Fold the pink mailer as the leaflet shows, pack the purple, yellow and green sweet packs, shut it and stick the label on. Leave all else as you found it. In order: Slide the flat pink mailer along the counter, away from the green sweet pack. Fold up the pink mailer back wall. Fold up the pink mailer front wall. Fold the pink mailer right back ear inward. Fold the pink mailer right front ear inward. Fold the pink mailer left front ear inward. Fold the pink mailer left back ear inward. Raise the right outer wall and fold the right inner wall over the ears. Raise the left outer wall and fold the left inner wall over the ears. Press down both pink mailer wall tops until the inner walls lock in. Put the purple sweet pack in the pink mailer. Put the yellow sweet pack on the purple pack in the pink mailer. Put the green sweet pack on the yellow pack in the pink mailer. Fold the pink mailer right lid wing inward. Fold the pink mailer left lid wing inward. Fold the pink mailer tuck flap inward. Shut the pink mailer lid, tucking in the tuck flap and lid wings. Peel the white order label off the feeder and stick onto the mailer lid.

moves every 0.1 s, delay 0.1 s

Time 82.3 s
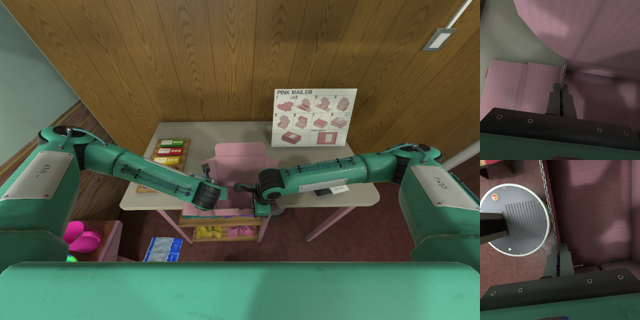C550 R511655315482598501498499600003e612583316 L472655336499586552600500502002e388573322 E500550

R500500499500500500540
R500499499500500500540
R500499499500500500536
hold
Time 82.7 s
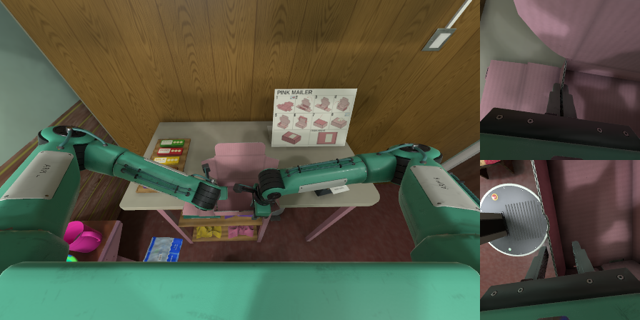C550 R511655314482598501498499600059e612583316 L472655336499586552600500502002e388573322 E500550

hold
R500496499
R500478497500501499500
R501458495500503498500
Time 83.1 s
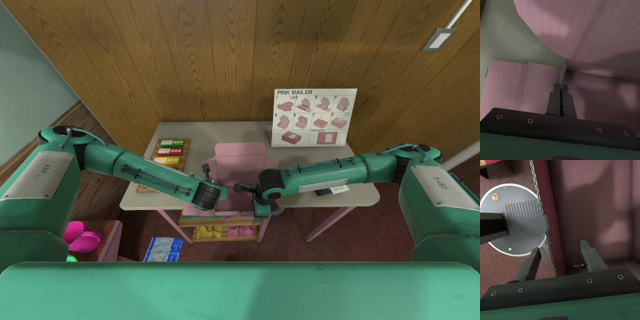C550 R511655314482598501498499600068e612583316 L472655336499586552600500502002e388573322 E500550

R501447494501504498500e499471508
R503448493501506498500e501469507
R512459492498513501500
R523471491495522505500
